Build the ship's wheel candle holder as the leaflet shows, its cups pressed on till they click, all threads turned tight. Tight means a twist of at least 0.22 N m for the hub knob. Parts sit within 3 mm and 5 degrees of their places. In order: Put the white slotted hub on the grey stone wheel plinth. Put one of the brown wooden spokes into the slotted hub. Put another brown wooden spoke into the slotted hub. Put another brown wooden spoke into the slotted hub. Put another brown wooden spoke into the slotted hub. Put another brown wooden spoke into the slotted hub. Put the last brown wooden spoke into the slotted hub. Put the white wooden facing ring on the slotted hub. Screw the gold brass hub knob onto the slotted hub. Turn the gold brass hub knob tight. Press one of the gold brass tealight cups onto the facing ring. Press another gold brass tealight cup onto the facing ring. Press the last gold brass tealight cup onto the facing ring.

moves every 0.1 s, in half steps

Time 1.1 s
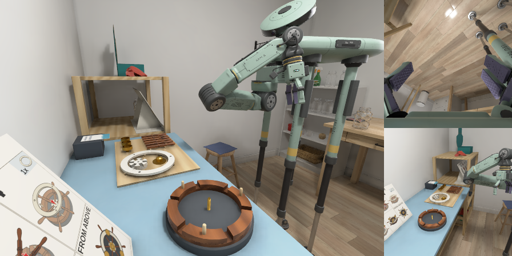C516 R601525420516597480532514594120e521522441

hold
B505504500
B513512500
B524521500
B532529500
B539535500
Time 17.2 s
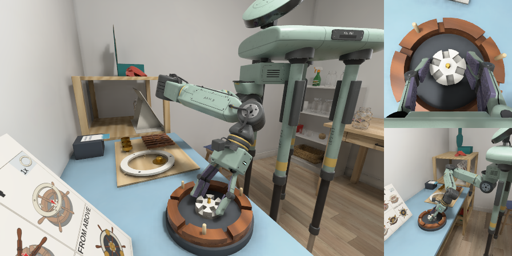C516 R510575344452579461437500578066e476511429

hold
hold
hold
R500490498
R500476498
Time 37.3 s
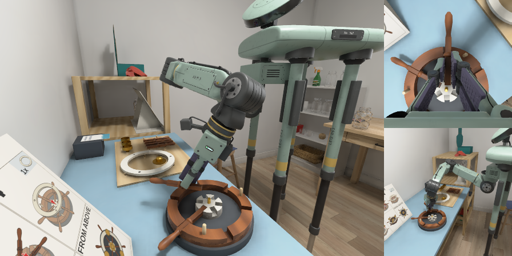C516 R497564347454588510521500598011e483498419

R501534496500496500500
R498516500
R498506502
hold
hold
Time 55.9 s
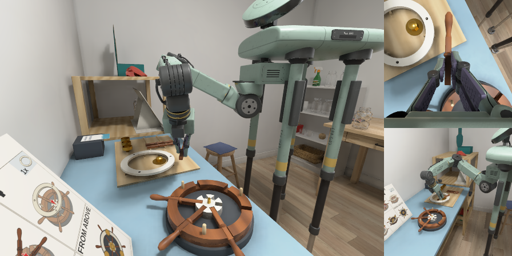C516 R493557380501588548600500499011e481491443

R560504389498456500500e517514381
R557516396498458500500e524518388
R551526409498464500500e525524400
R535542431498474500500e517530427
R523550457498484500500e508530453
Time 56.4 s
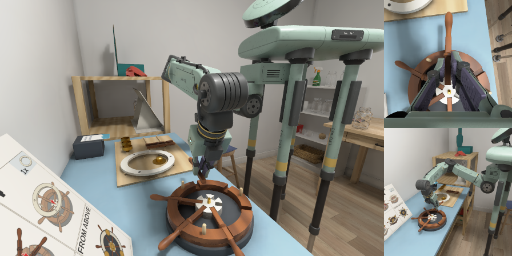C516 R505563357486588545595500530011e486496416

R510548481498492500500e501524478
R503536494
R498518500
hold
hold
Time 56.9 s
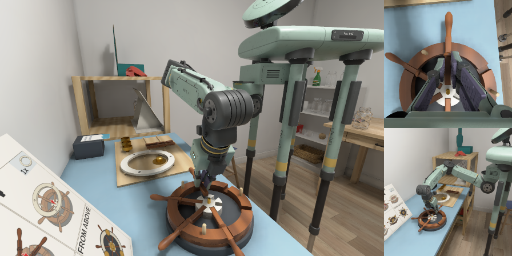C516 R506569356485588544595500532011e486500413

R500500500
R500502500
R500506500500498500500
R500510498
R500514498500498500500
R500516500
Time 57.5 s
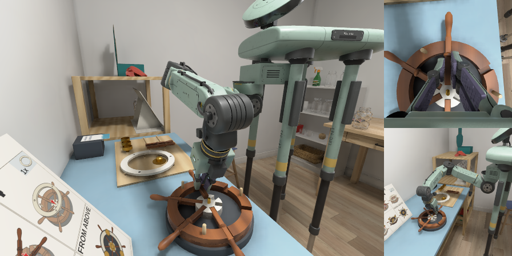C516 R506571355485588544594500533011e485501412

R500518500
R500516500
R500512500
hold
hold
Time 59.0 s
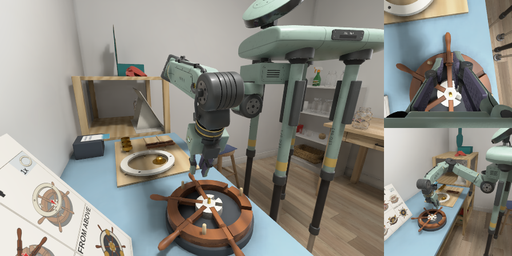C516 R503560362488588545597500525018e485496418

R441466606500544500500e475470616
R436482615500550500500e478478626
R435494617502550498500e484486627
R433500620502550498500e492490626
R435504617502550500500e502492623
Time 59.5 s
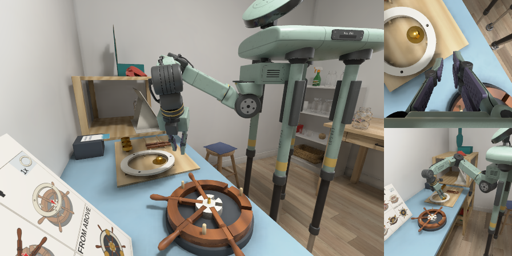C516 R486557391508589545598500483018e480490449

R435504619502552500500e510496622
R435502619502550500500e517498615
R435502617502548500500e524498608
R434502615502548500500e529500597
R434502615502548500500e532502589
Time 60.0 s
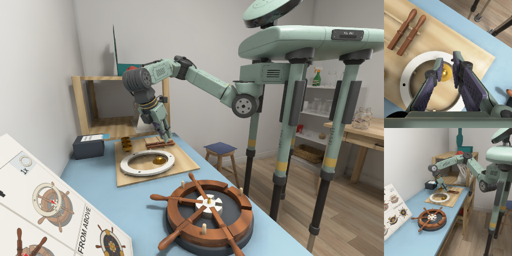C516 R470557421528588538581500441018e485490479

R434502615502548500500e533506580
R436504613500548500500e531508571
R440510609500546500500e526512561
R443518602502542502500e519518550
R453530585502536502500e511524537
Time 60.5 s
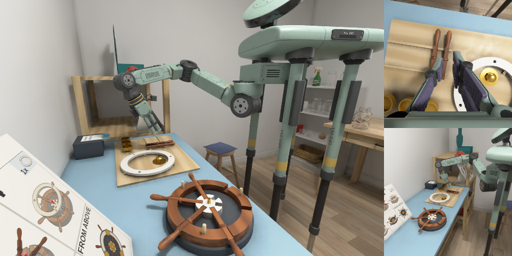C516 R454560450541588523551500414018e492492497

R464544563502526502500e503526526
R478546535500514500500e498524514
R490540515500506500500
R496526502
hold
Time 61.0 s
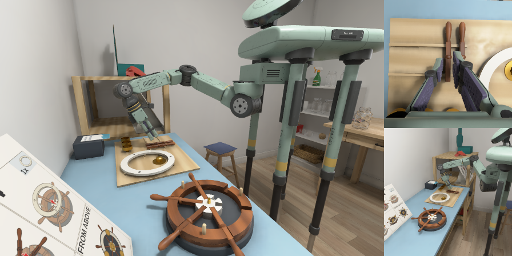C516 R450569456543588519542499409018e492498501

hold
hold
hold
R500510500
R500520500500502500500
R500528500
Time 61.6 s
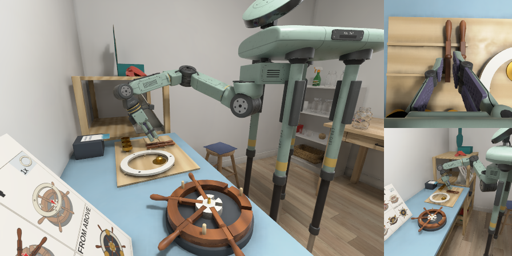C516 R450571456543588519542500409018e492499501

R500528500
R500526500
R500520500
hold
hold
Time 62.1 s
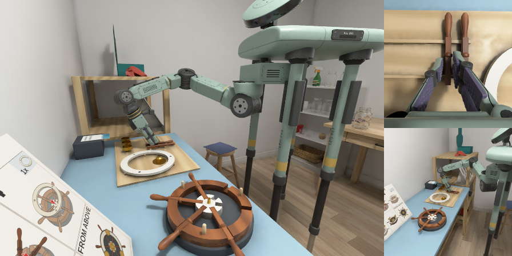C516 R450577456543588519541500409018e491503502

R500500500
R500500500500502500488
hold
hold
hold
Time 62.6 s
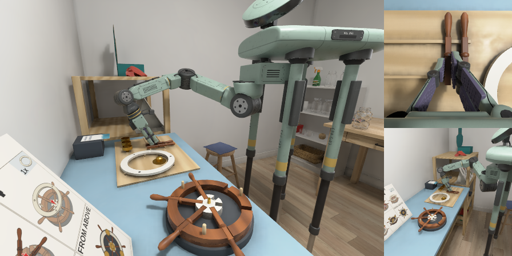C516 R450577456543588519541500409011e491503502

hold
hold
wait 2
R500484500
R502466498e507476495
R507440491e511462493
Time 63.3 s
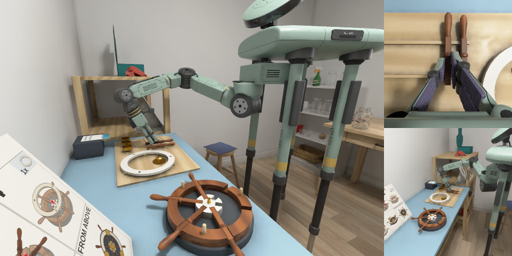C516 R450574456543588519541499409011e492501501

R515426478502502500500e513458488
R533430447500508500500e510460485
R554446416500514500500e500480484
R565466397500516498500e488500483
R568480390500516498500e478520483
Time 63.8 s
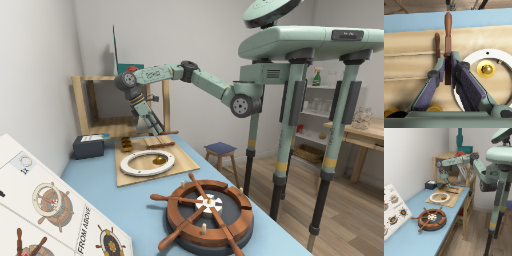C516 R460559441543589516534501406011e493494498

R570492388500518498500e473524477
R572496388500518498500e472520469
R572498388498518498500e467528466
R572500386498518500500e468522458
R568500388498518500500e466528454
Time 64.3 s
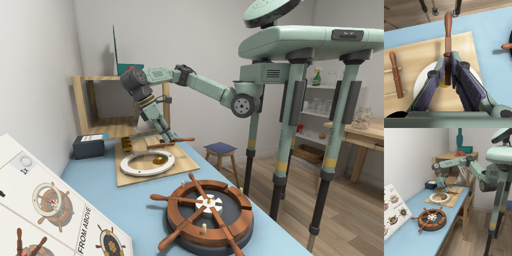C516 R478557413546588510519501402011e485499490

R570498386498518498500e464526444
R568498390498518498500e466526440
R570500390498518498500e467530432
R570500388498520500500
R570500388498520500500
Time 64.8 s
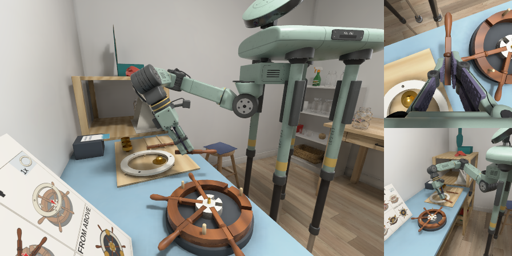C516 R496557384547588502504500400011e477504473

R572498386498518500500e480514410
R570500386498518498500e482524406
R570502386498518498500e491510402
R568506390498518500500e502492405
R563516399498516500500
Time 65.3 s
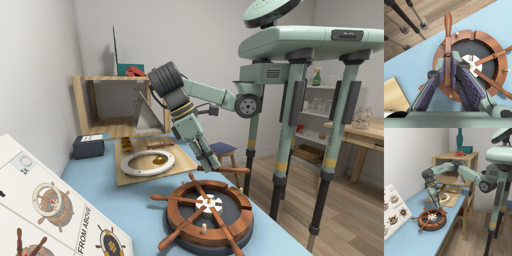C516 R514557356547588495489501401011e474505448

R555528408498516500500
R541542430498512500500
R525550458498508500500
R512548480e498516486
R503536494
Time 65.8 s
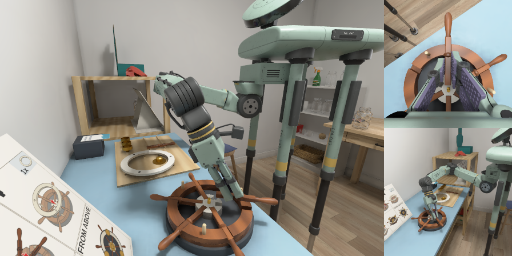C516 R523567341546588491480500402011e475509434

R500520498
hold
hold
R498500500
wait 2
R500506500
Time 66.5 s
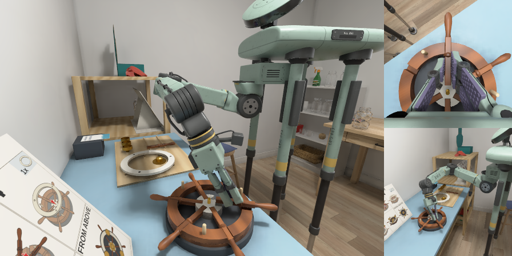C516 R523569341546588491480500402011e475509434

R498510500500498500500
R500514500
R500516500
R500518500
R500518500
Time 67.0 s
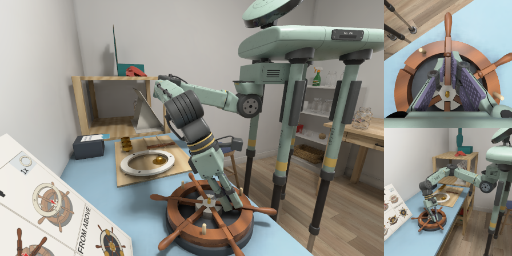C516 R523573341546588491481500402011e475512434

hold
R500504500
hold
hold
R500504500500500500510
R500504500500500500507
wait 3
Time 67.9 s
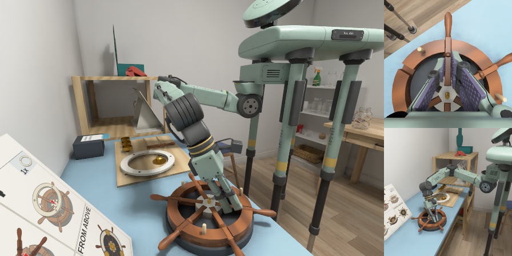C516 R523574341546588491481500402012e474512434

hold
hold
R500498500
R500490500
R500474500
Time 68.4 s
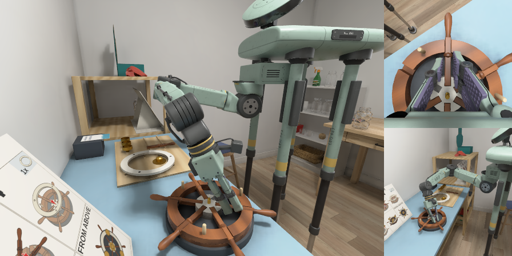C516 R523573341546588491481500402018e474512434

R495452507
R488432516500498500500e505464522
R473428542500494500500
R451442575500488500500
R436466599502482500500e492498592
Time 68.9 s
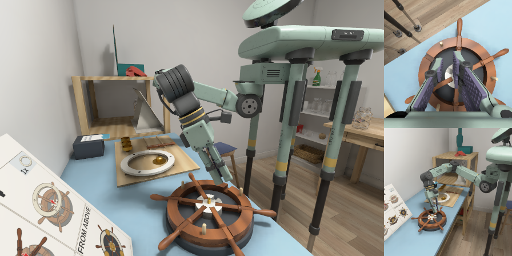C516 R516558351546588493486499401018e475506443

R428482610502480500500e494506596
R428494614502480500500e499510597
R426500614502480500500e502516595
R426504616502480500500e508516592
R426504614502480500500e511518585
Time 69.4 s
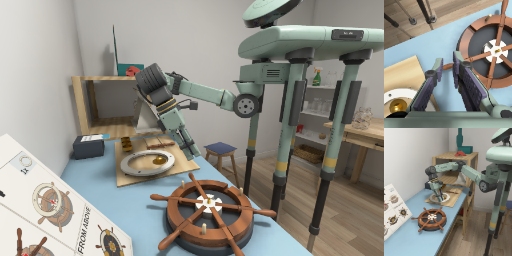C516 R498557380546589501503499400018e475509467

R428504614502480500500e514518579
R426504614502480500500e518516574
R428504612502480500500e521512570
R426504613502480500500e528486563
R426504613502480500500e534468558
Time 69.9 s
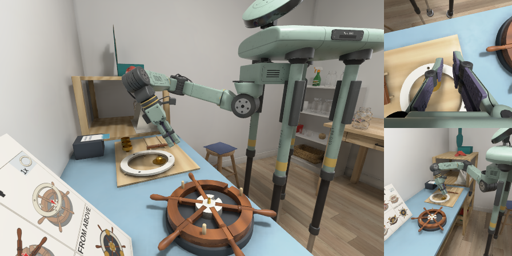C516 R479557409546588508520499402018e480511487

R426502613502480500500e537456550
R426504614502480500500e532472544
R428506612502480502500e531470536
R428512610502482502500e528476533
R435518601502482502500e517496526
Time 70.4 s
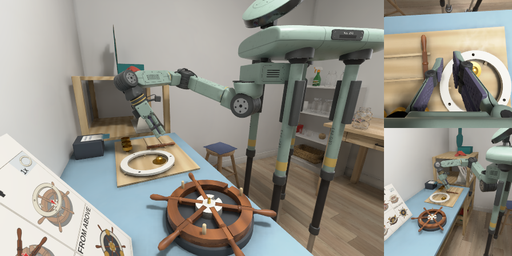C516 R461559437544588516535500406018e488503498

R446530584500484500500e511504519
R462544561500488500500e507496509
R475546538e502498502
R488540516
R497528504
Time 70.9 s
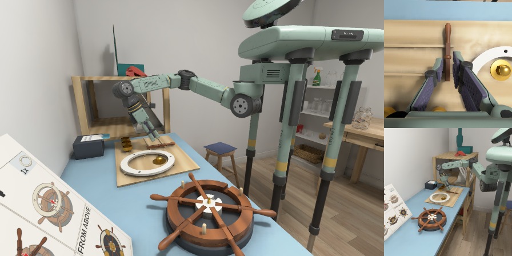C516 R453568449543588519541499409018e490504501

hold
R502504500
hold
hold
R498510500
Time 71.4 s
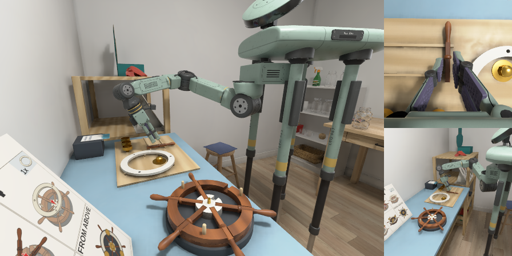C516 R454569449543588519542500409018e490505501

R498518500
R500526500
R500528500
R500526500
R500520500
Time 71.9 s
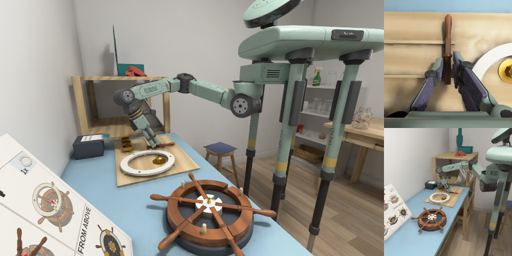C516 R453576449543588519542500409018e489509502

R500512500
hold
hold
R500500500500502500488
hold
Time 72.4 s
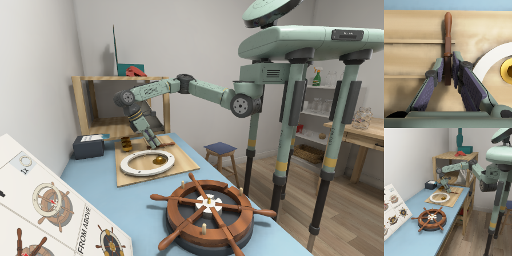C516 R453577449543588519541500409014e489510502

hold
hold
hold
hold
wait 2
R500482500e501484496
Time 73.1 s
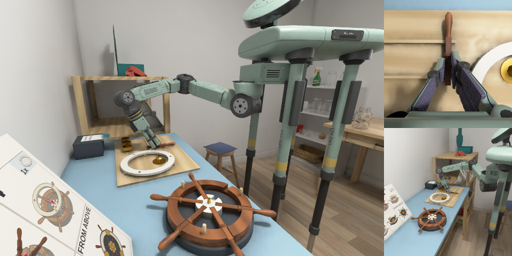C516 R453577449543588519541500409011e489510502

R502462498e505472495
R506436487500498502500
R519422473500496500500
R539428442502492500500e499460474
R561448413502488498500e489466461
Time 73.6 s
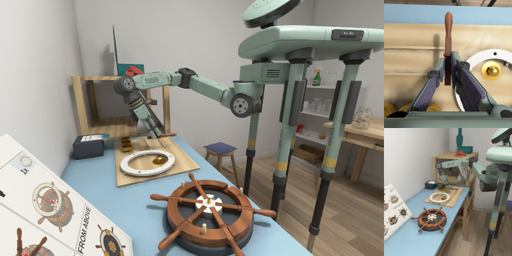C516 R457562443542589520543500410011e490501499

R575470391500486498500e479474446
R575484391500486498500e476482443
R577494391500486498500e471490435
R576496389498486498500e470492427
R578498385498486500500e471494419
